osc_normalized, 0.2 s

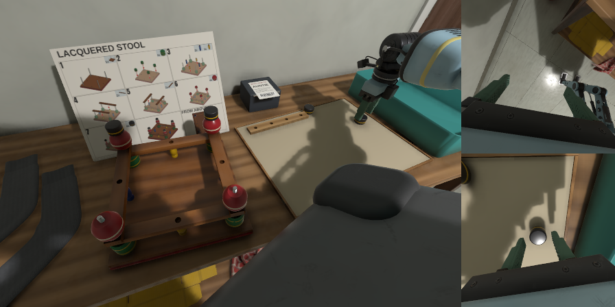R 360 -763 49, 0 0 -100, -7 -100 0, 53. L 303 547 156, 0 0 -100, 0 -100 0, 110. Base. Head -39 47. Camera 190 -50 469, 53 -43 -73, -63 -78 0

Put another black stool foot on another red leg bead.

[-0.002, -0.001, -0.096, 0.000, 0.000, 0.000, 0.04, 0.000, 0.000, 0.000, 0.000, 0.000, 0.000, -1.00, 0.000, 0.000, 0.000, 0.000, 0.000]
